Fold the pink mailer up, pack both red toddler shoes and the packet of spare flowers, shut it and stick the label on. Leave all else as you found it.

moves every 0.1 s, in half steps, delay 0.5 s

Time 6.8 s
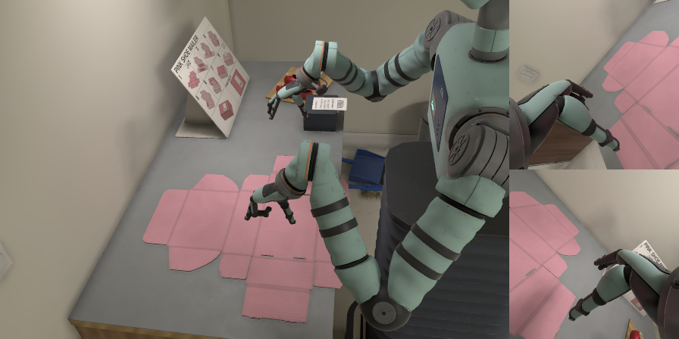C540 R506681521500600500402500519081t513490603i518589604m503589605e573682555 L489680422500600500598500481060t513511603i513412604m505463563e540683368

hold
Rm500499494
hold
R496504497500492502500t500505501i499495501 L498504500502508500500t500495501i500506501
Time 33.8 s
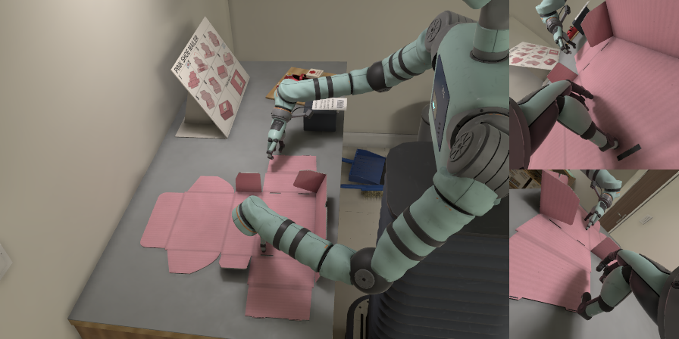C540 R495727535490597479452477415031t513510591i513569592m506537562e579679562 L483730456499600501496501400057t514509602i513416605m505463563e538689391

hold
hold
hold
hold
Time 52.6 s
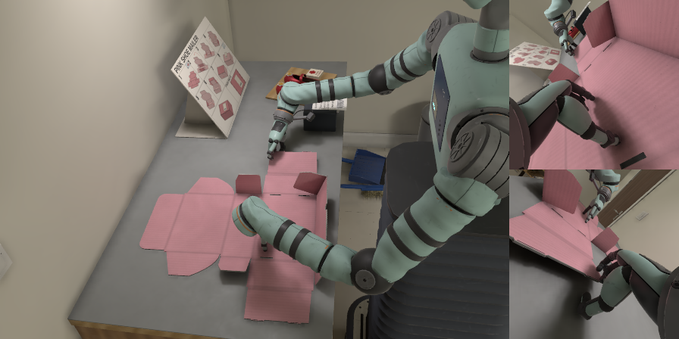C540 R495731538487597479449476417030t513510591i513569592m505537562e580680561 L483730456499600502497502400052t517507603i513421606m505463563e539689391

R510484492489494506500t500502500i500495500 Lt501499500
R513482497486492507500i500495500 Lt502499500
R515482499484490507500t500502500i500495500 Lt501499500
R515480499484490507500t501504500i501495500 Lt502499500
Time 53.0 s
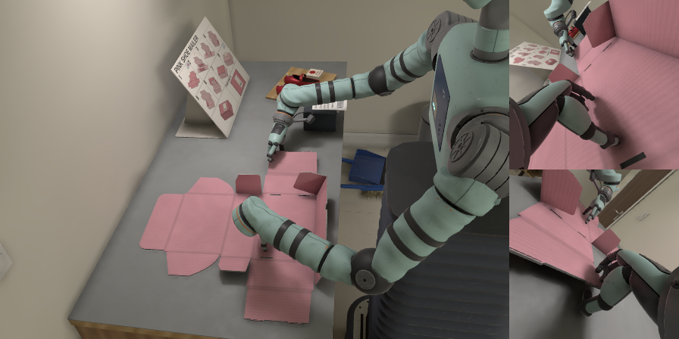C540 R494731534487597479449476417023t513515591i513564592m505537562e580681560 L483730456499600502497502400053t517507603i513420606m505463563e539689391

R513482497486492507500t501504500i501495500 Lt501499500
R509488498491494506500t501504500i501495500 Lt502499500
Rt500504500i500495500 Lt500499500
Rt500504500i500495500 Lt502499500
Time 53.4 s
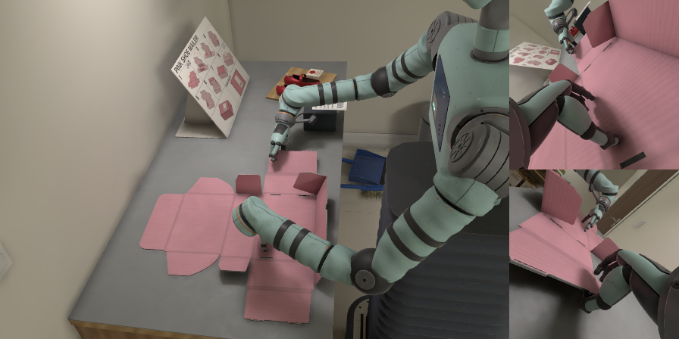C540 R497728531484594471455467417017t514517591i514558592m505537562e583683560 L483730456499600502497502400053t517507603i513420606m505463563e539689391

Rt500504500i500495500
Rt501504500i501495500 Lt501499500
Rt500501499i501494499
Rt500498499i501495499
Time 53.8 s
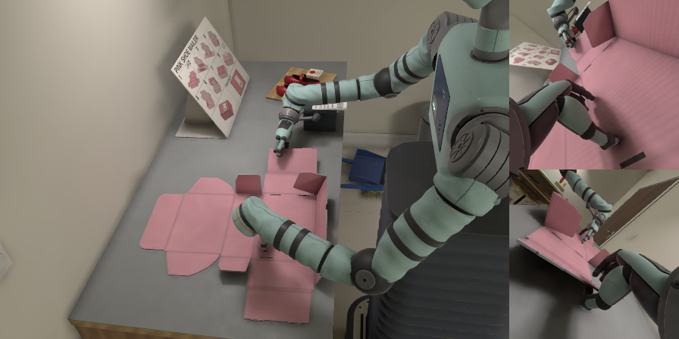C540 R499725530481591462461458418011t514521591i515552592m505537562e584683560 L483730456499600502497502400053t517507602i513420606m505463563e539689391

R498496498500500498500t500501498i500498498
R496474489509500494500t500505498i500497498m500500498
R495448476518500489500t501509497i501495496m500500497
R495438464525500489500t501509496i501494496 Li501502501
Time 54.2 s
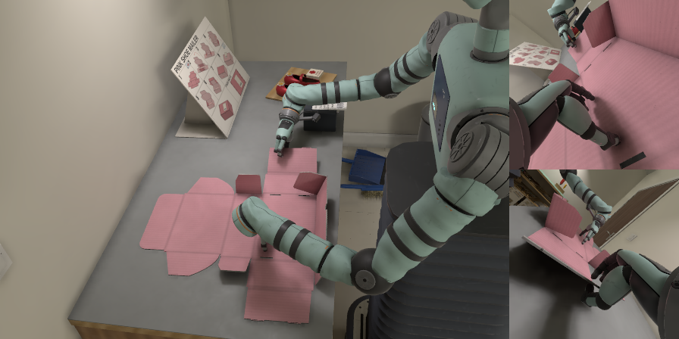C540 R499725530481591462461458418005t514525591i515548592m505537562e584683560 L483730456499600502497502400053t517507602i513420606m505463563e539689391

R493438456527500487500t501509496i502493496m500500497
R492442449525500487500i501493497
R491446445525500487500t501509497m500500497 Li501502500
R490452441525500489500 Li501501500
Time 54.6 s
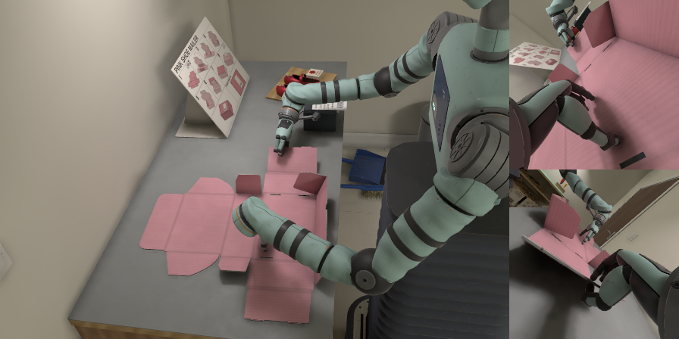C540 R499721529484593467460463416001t515526590i516543590m505537561e584680563 L483730456499600502497502400053t517507602i513420606m505463563e539689391

R490458437523500488500t502510496m500500497
R490468431521500488500i500498499 Li501500500
R486478426518500489500m500500498e434480462
R487488424518500489500t504511495m500500498e434486452
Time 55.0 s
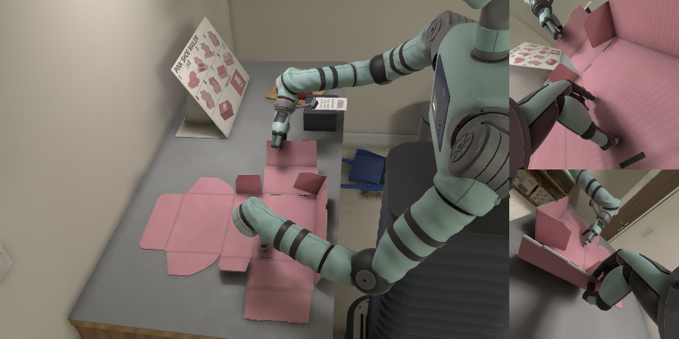C540 R498708519493599487457485411000t514527590i517540589m505538559e576672568 L483730456499600502497502400053t517507602i513420606m505463563e539689391

R487498424517500489500
R488504449510500492500t505512494m500499499
R492508480
R496508497498502500500
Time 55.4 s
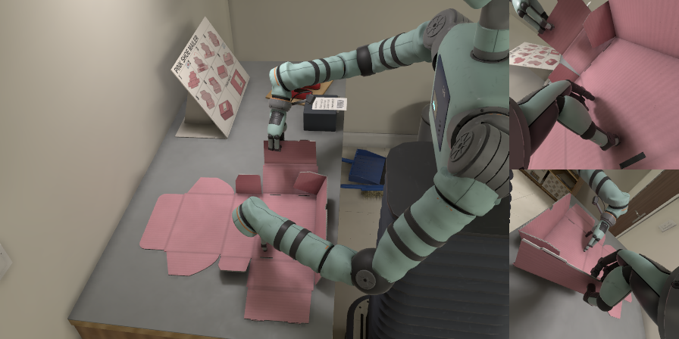C540 R496700506501600505457505410000t512526591i518537588m505540558e561664563 L483730456499600502497502400053t517507602i513420606m505463563e539689391

Rt505511495 Li502502501
hold
hold
Ri499499500
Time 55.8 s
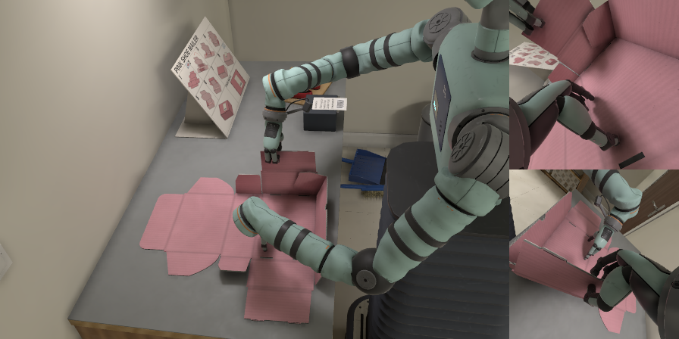C540 R495698494507598517458518411001t512526590i518538588m505542557e552661556 L483730456499600502497502400053t516507602i513420606m505463563e539689391

hold
R500510512494500499500t503505498i500499500m500499500 Li502501500
R500510529489500502500t500499500i501499499m500500501
R502510539487502503500i501500499m500500501
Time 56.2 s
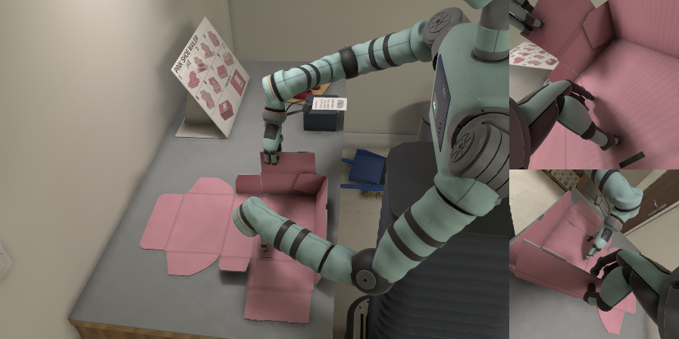C540 R495698493506598517458518411001t513527590i518538589m505542556e552661556 L483730456499600502497502400053t517507602i513420606m505463563e539689391

R503510544487502505500t500498500i501501500
R502508539485500505500t500498500i501503501m500499500
R503508533485500505500t500497500i501505502m500499500
R502508529487500505500t500491501i500515502m500497502
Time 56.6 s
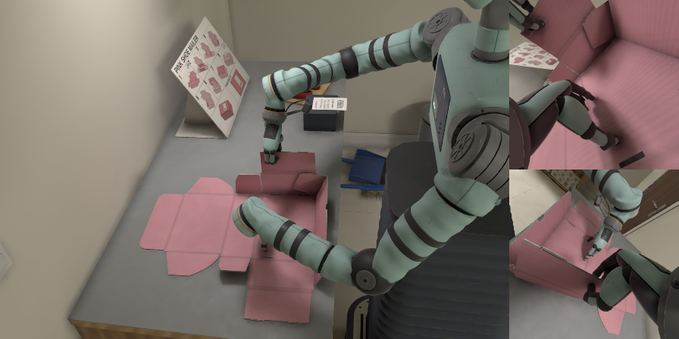C540 R495698495506599515458516411001t513527590i517539590m505542556e554662558 L483730456499600502497502400053t517507602i513420606m505463563e539689391

R503508527487500505500t500486500i498519502
R503506527487500505500t500483502i497521501m500496504 Li501502501
R503506527487500505500t500487505i497517500m500497503
R503496525486500507500i497511500
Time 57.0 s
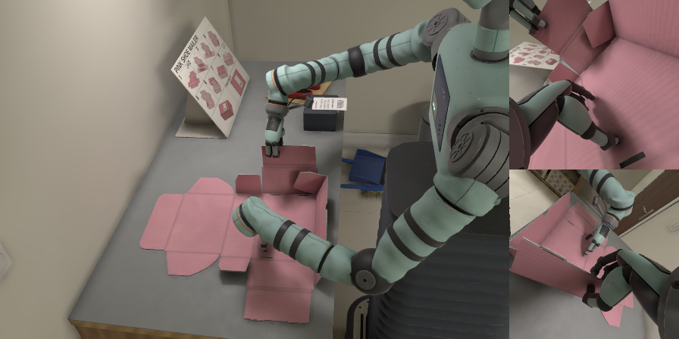C540 R495699502502600507457507410004t513524590i518540589m505542557e560665562 L483730456499600502497502400053t517507602i513420606m505463563e539689391

R502480521484500509500t500497503i497505499m500499501
R502460511482500509500t500500501i497502500
R499438496482500507500t500502498
R498446491487500503500t500503497 Li501501500
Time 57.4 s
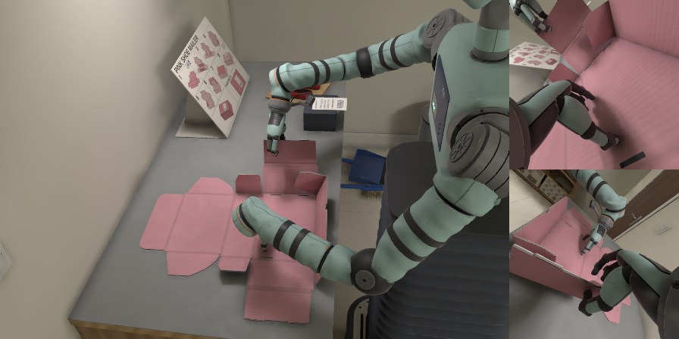C540 R496701509497600495457494410028t513509592i517561592m505538560e569669566 L483730456499600502497502400053t517507602i513420606m505463563e539689391

R499474496t500504496
Rt500504497
Rt500503498 Li501500500
hold
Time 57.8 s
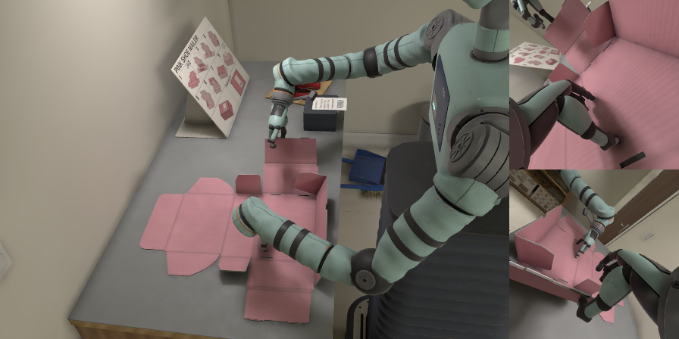C540 R497695511491598482458480412036t513504596i513568591m505537562e573668569 L483730456499600502497502400053t517507602i513420606m505463563e539689391

hold
Li500501500
hold
hold
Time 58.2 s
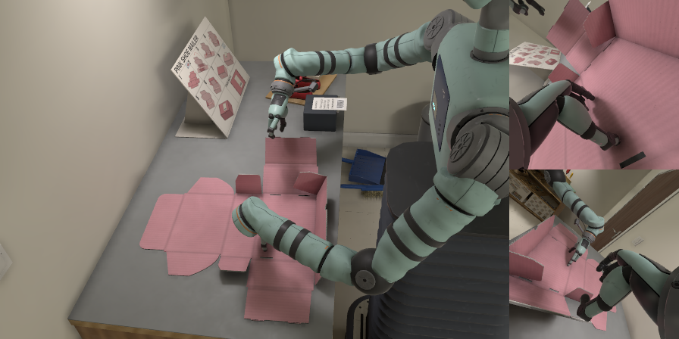C540 R497689510490597478458476412030t513510591i513569592m505537562e573667570 L483730456499600502497502400053t517507602i513420606m505463563e539689391

hold
Li501502501
hold
Li501503501
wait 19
Li501502501
hold
Li501502500
Li501501500
hold
Li501500500
hold
hold
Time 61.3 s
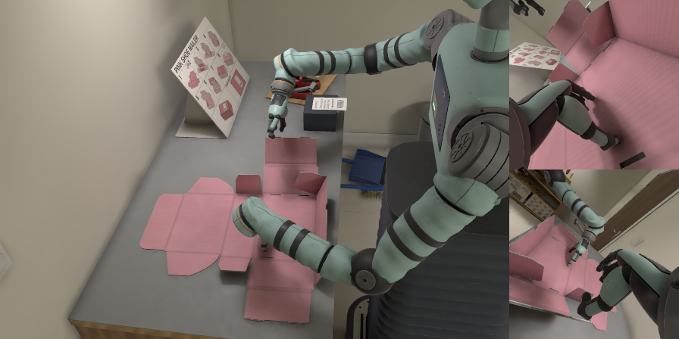C540 R497689510490597478458476412030t513510591i513569592m505537562e573667569 L483730456500600502497502400053t517507602i513420606m505463563e539689391

Li501501500
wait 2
Li501502501
hold
Rt501499501i500502503m500500502 Li501503501
Rt501495508i501507510m499501515
Rt503487512i502515513m499517534
Rt500483511i503515510m499537540
Rt500485505i505512503m499547529
Rt499492501i502505500m499536512 Li501503501
Rt499496499i502502500m500521501
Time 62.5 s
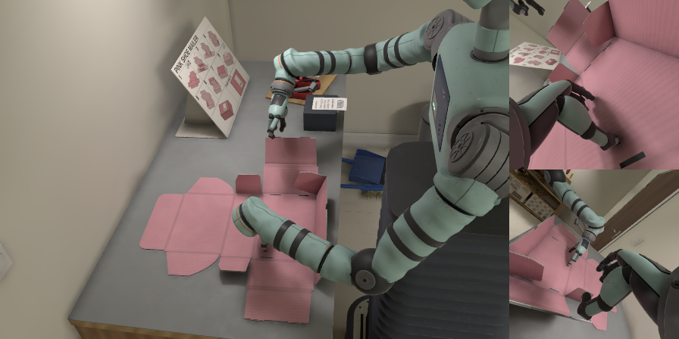C540 R497689510490597478458476412031t513510591i513569592m505537562e573667569 L483730456499600502497502400053t517507602i513420606m505463563e539689391

Ri501501500m500511499
hold
hold
Li501502500
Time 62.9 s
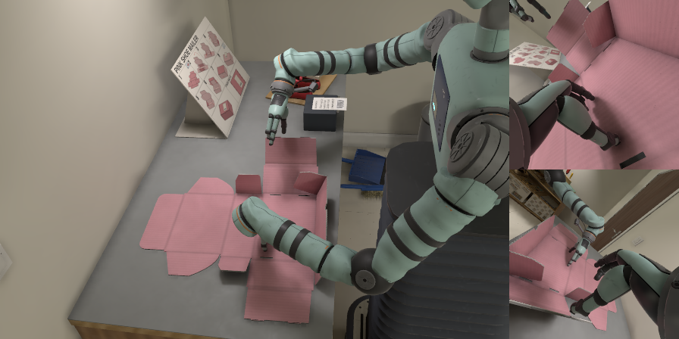C540 R497689510490597478458476412076t514492604i516588605m504574606e573667569 L483730456500600502497502400053t517507602i513420606m505463563e539689391

hold
R496500479504498501500 L498502491t498495502i500503499
R493504435512492502500e463508470 L488466481t497489497i500509489
R493506405520488502500e442506456 L473438472500494500500t496484488i500512486
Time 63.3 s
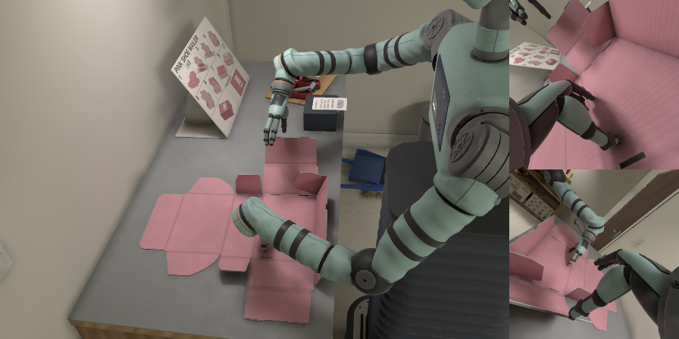C540 R497689510490597478458476412081t513490603i518589604m504590605e573667569 L483730456500600502497502400053t517507602i513420606m505463563e539689391

R495506393522488500500e433498448 L464444466508486502500t498485490i500509491
R498504389522488502500 L460460463514478501500t499485497i501509500m500500498
R497504393522488502500 L456470465518474502500t499502498i500500498m500501500
R498522412518490502500 L454476466518472504500t499501498i499497499m500501500
R499552447510492502500 L453478468518472504500t500496499i500504497m500500499
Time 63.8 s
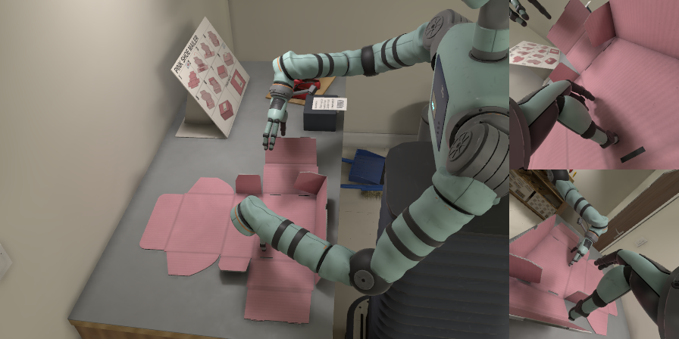C540 R495691502490598484462481410081t513489603i518589604m504590605e566668564 L481725454500600501497501400042t515500602i513428601m505463563e536687388

R500576478504496501500 L460486457516478503500t499504499i499496498m500499500
R503592495 L474502436508488502500t500501498i500498499e508500479
R504600501 L486522426i500496498m500500501e510500480
R504600501 L493546435
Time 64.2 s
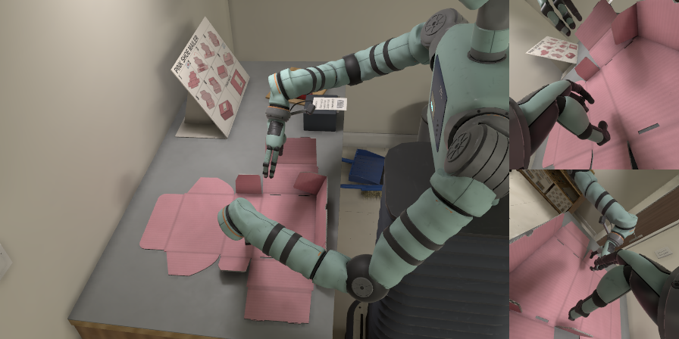C540 R494693479490600500470497405081t513489603i518589604m504590605e551667550 L471717446498599512514512402026t513488595i514435595m505464562e536686384

R504586501 L497560454i500500499
R502560502 L498558477
R501538504 L502542492
R503530505 L502518500
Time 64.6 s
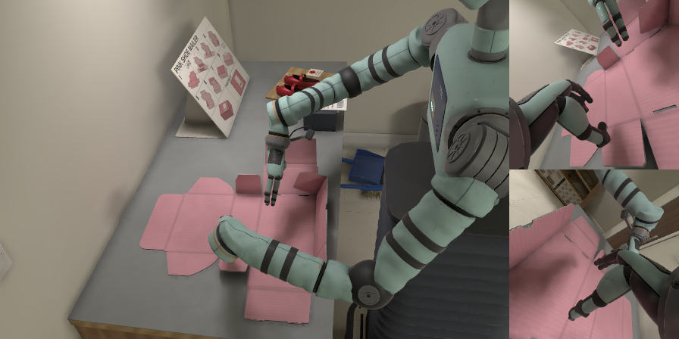C540 R493712473490599503473500404081t513489603i518589604m504590605e555675544 L463717435495598520527521406030t513490592i513431593m505463562e538686379

R504524503 L504502501
hold
L500498500
hold
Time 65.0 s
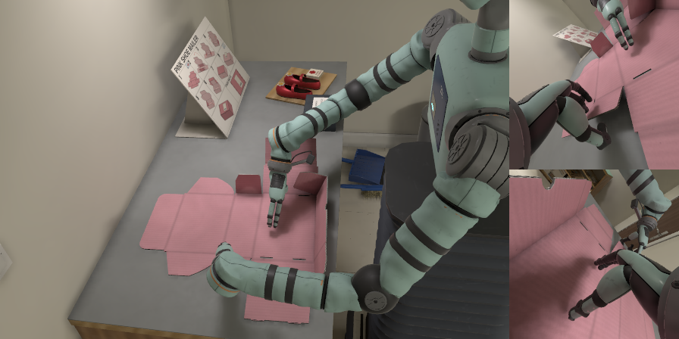C540 R493727473490599503473500404081t513489603i518589604m504590605e558680541 L462728426495598521527521406030t513490591i513431591m505463562e538686380

Rm502500502
R502516502
hold
Rt501501500
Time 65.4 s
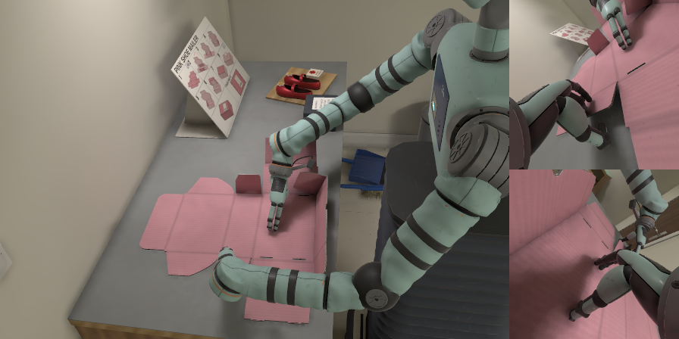C540 R493730473489599501473498404081t512489603i518589604m502590604e559681540 L462731426494598520527521406030t513490591i513431591m505463562e538686380

Rt501502500m501500502
hold
hold
hold
Rt501503501
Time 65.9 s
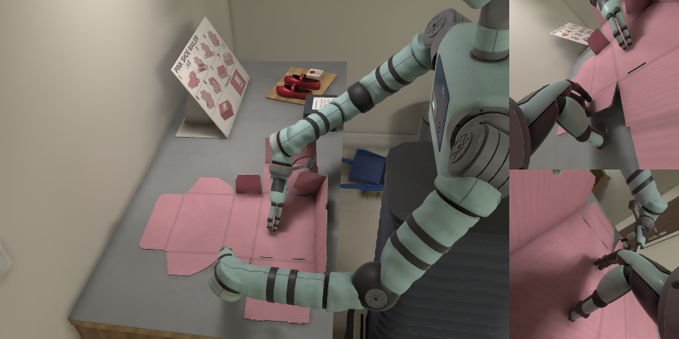C540 R493730473488599501473498404081t512489603i518589604m503589605e559681540 L462731426494598520527521406030t513490591i513431591m505463562e538686380

Rt501504501m502500502
Rt502505501
Rt502506501
Rt502506502 L501496515
Rt502507502 L501494533
L502478539
L505456538
Rt501506501 L506450542500496498500
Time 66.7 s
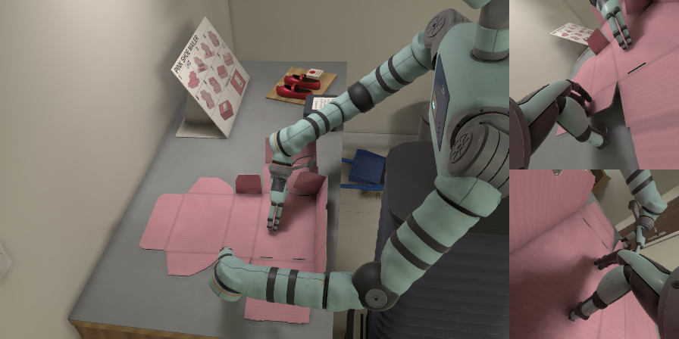C540 R493730474488599501473498404081t513489603i518589604m503590605e559681540 L462731426494598520527521406030t513490591i513431591m505463562e538686380

Rt501505501 L504454550501492494500t499500500
Rt501504500m501499501 L502472549500484488500
L499490547502476482500t499500499
L497502544502474478500
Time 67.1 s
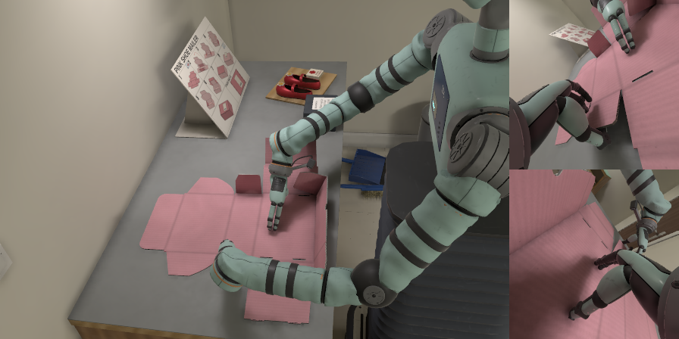C540 R493730474488599501473498404081t513490603i518589604m504590605e559681540 L463728432494598520527521406030t513490591i513431591m505463562e538687382

L498512540502472478500
Rm501498502 L499522536504472478500t501500499
L496534532506474479500t504498499
L496552530505480485500t507496499
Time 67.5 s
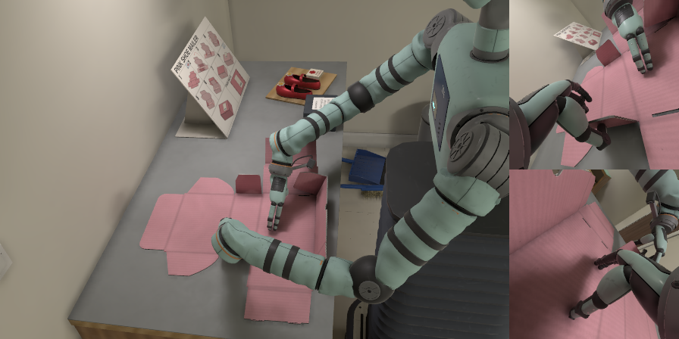C540 R493730474488599501473498404081t513490603i518589604m504590605e559681540 L464720443498598519535519408030t512490591i513431591m505463562e537686385

L499556526504488493500e504504521
Rm502497501 L499536514502494498500e499500506
L501512504
Lt500501500
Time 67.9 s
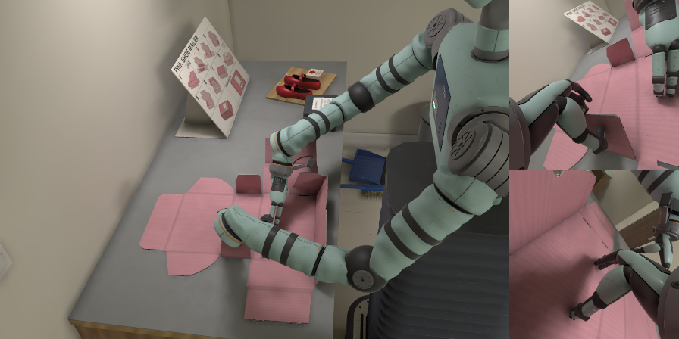C540 R494730474488599501473498404081t512491602i518589604m502591605e559681540 L464722453511597522557512419034t507493591i513431591m505461563e535686393

hold
Rt502504501m502497502
Lt500502501
R502518500
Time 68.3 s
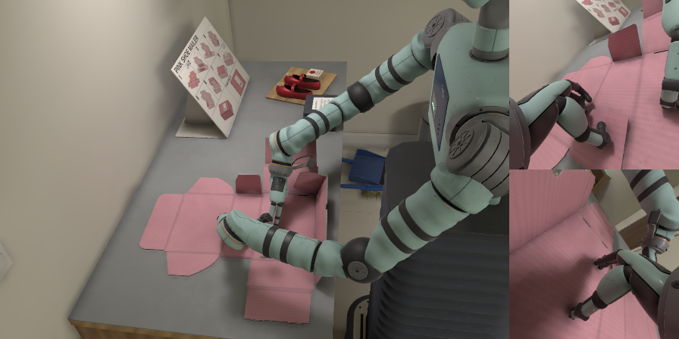C540 R493730474488599501473498404081t513490602i518589604m503591605e559681540 L464731458515596525564510424029t514489590i513431591m505463562e535686395

Lt500503501
hold
hold
L501502496t500502500
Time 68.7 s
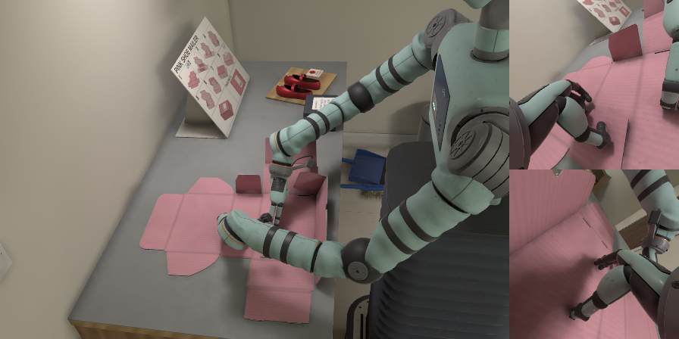C540 R493730474488599501473498404081t513490602i518589604m503590605e559681540 L464730458514596525564510424029t513489591i513431591m505463562e535686396

Rm502496502 L501476486500504502500t501508504i500495505
L503444476499508506500t500513508i500493508
L515422464498512510500t500513508i500493507
L533420456496512511500t498509505
L557438448491510514500t499499501
L576458446486510518500t500495499
L584466446484510519500e558516434
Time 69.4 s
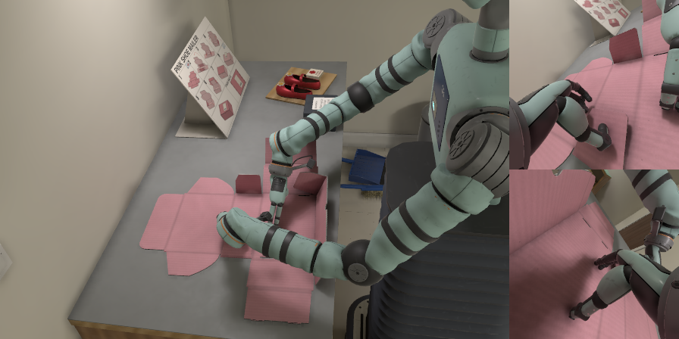C540 R493730474489599501473498404081t513490602i518589604m504590605e559681540 L464727456514596524563510423035t514493593i513429594m505463562e535686394

L586472446482510517500t500497499e560510437
L586486446487510505500e558502436
L588498447491512496500e555496438
L588502447491512494500e557492438
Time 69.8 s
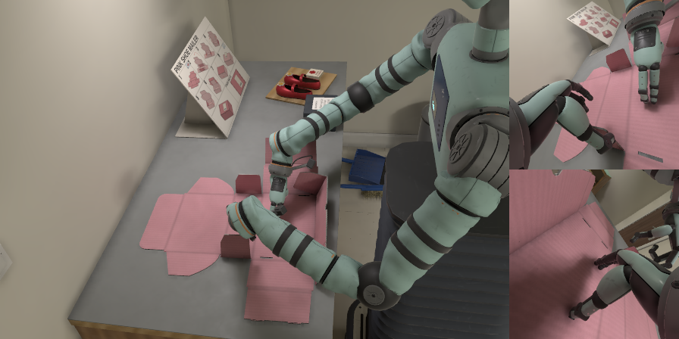C540 R493730474489599501473498404081t513490602i518589604m504590605e559681540 L473712446504598518555513418046t512502599i513423599m505463562e540688382

L588504447491510492500e559488439
L590504447491510492500e561482441
L590502447491512492500e565478442
L590502447491512492500e568472446
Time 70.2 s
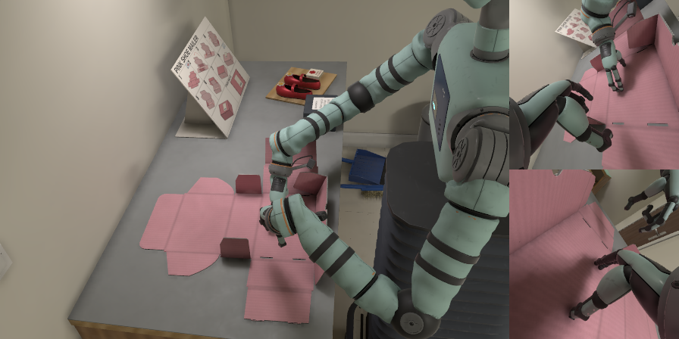C540 R493730474488599501473498404081t513490602i518589604m503590605e559681540 L492707434496600507549508413042t513498598i513423599m505463562e553690367

L586506448489510494500e575470454
L573522460490508500500e581482474
L556540475490508510500e586498501
L532560492488506520500e590518530
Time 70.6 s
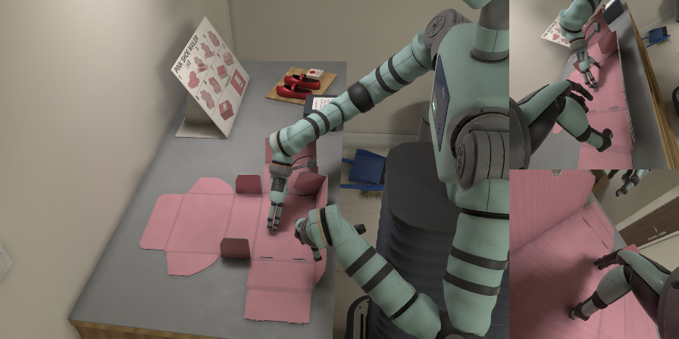C540 R493730474488599501473498404081t513490602i518589604m503590605e559681540 L515708421500600500541500409042t513498598i513423599m505463562e571687351

L511574504486504528500e588526550
L496578507485502532500e573524552
L487570505488502530500e552518543
L489542502492502519500
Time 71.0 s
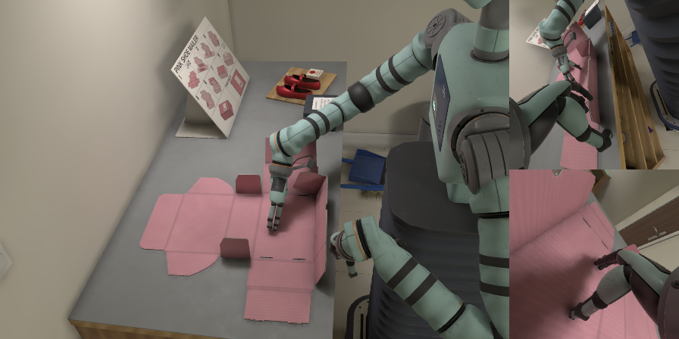C540 R493730474488599501473498404081t513490602i518589604m503590605e559681540 L530712413500600494536495407042t513498598i513423599m505463562e585683345

hold
hold
L496500499
Rm503496501
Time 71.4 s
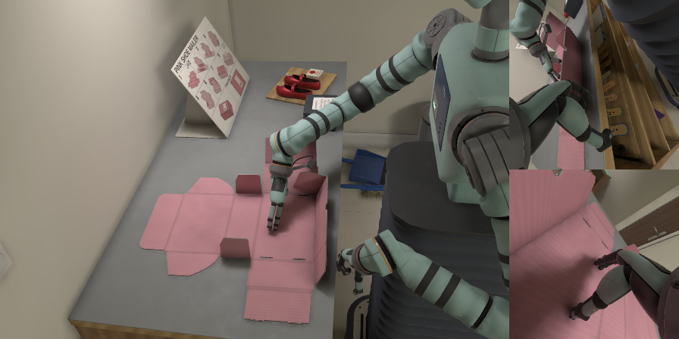C540 R493730474488599501473498404081t512490602i518589604m503590605e559681540 L531728413479597485535493406042t513498598i513423599m505463562e603687353

hold
Rt503503501
Rm503495502
L498500500
hold
Li499500500
Rm503496502
